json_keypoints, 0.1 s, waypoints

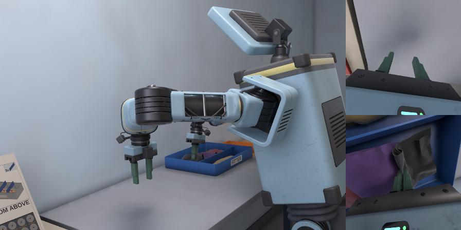R 624 -288 40, 0 24 -97, 4 97 24, 3. L 398 360 144, 0 0 -100, -11 -99 0, 51. Base. Camera -451 1272 534, 60 -78 -14, -79 -60 -5
{"right": {"points": [624.8, -317.0, 156.8, 624.0, -298.9, 37.6, 624.9, -276.4, 43.3]}, "left": {"points": [397.8, 360.4, 264.0, 394.3, 324.8, 144.1, 401.8, 395.4, 144.0]}, "base": [0.0, 0.0, 0.000]}

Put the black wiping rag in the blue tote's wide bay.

{"right": {"points": [626.2, -319.3, 157.8, 624.7, -307.7, 36.9, 626.2, -271.7, 46.1]}, "left": {"points": [398.0, 360.2, 264.4, 394.9, 324.8, 144.4, 401.7, 395.5, 144.4]}}
